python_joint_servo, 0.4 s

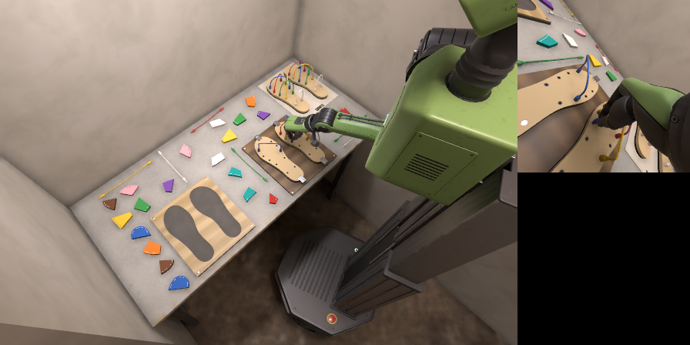R joints -17 13 95 -39 7, 390 -261 59, 5 -14 -99, 100 -2 5, 0, tips 13 40 125, 16 53 126, 7 44 66, -10 42 59. Torso joints 917. Base. Camera 179 475 1105, 21 -44 -87, -89 -45 1
arm.servo_j([-0.288, 0.226, 1.658, -0.679, 0.116])
arm.gripper.move(0.000)
arm.move_thumb(0.013, 0.040, 0.125)
arm.move_index(0.016, 0.053, 0.126)
arm.move_middle(0.007, 0.044, 0.066)
arm.move_ring(-0.010, 0.042, 0.059)
torso.move(0.917)
base.move(0.000, 0.000, 0.000)

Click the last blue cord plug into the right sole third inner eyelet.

arm.servo_j([-0.294, 0.219, 1.649, -0.671, 0.113])
arm.move_thumb(0.015, 0.050, 0.122)
arm.move_index(0.018, 0.041, 0.122)
